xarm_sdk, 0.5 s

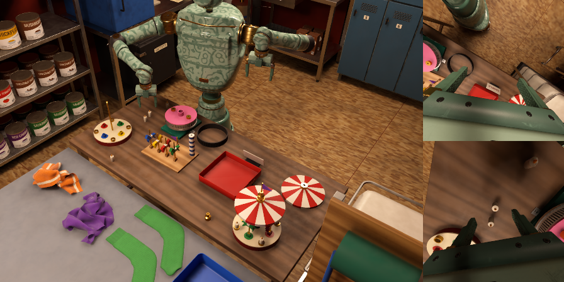R 411 -242 84, 1 -1 -100, -39 92 -1, 77. L 326 358 342, -1 0 -100, 0 100 0, 110. Base. Camera 1988 664 1352, -72 -24 -65, -32 95 1
right.set_servo_cartesian([410.9, -242.5, 84.0, -179.4, 0.3, -157.4])
right.set_gripper_position(598)
left.set_servo_cartesian([326.5, 357.6, 342.3, -179.9, -0.5, 180.0])
left.set_gripper_position(850)
base.move(0.0, 0.0, 0.0)

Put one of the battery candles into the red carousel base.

right.set_servo_cartesian([407.1, -239.1, 36.4, -180.0, 0.1, -157.4])
right.set_gripper_position(327)
left.set_servo_cartesian([327.0, 357.5, 341.8, -179.9, -0.5, 180.0])
base.move(0.1, -0.1, 0.0)
